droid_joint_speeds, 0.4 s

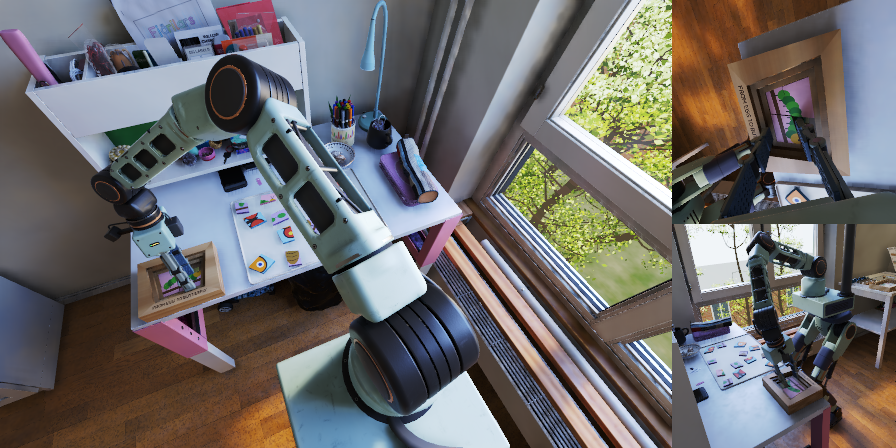R joints -9 66 45 81 -36 63 -34, 422 339 47, -28 -2 -96, 96 6 -28, 43. Torso joints 284. Base. Head -22 55. Camera -13 108 728, 53 -21 -82, -37 -93 0

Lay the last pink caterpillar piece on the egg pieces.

[0.03, -0.11, 0.05, 0.02, 0.06, 0.08, -0.01, 0.59, 0.000, 0.000, 0.000, 0.000, 0.00, 0.00]
